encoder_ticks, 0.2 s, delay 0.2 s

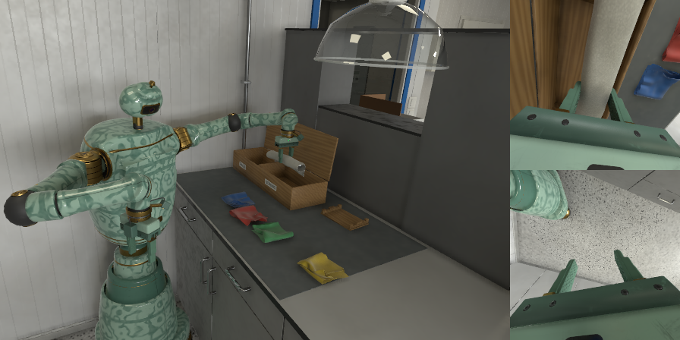R joints 96 70 -78 115 -129 124 -87, 425 -341 1040, -1 0 -100, 100 -1 -1, 68. L joints 126 73 -109 70 -129 125 -79, 459 581 1089, 1 0 -100, -53 -85 0, 46. Torso joints 317. Base. Camera 1125 -976 1644, -44 83 -34, 87 49 5
3144,2839,1157,3352,580,3458,1055,68,3486,2881,807,2849,582,3467,1147,46,317,0,0,2048

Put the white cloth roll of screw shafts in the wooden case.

3143,2841,1157,3353,581,3456,1055,68,3484,2869,804,2808,578,3462,1118,36,318,0,0,2048
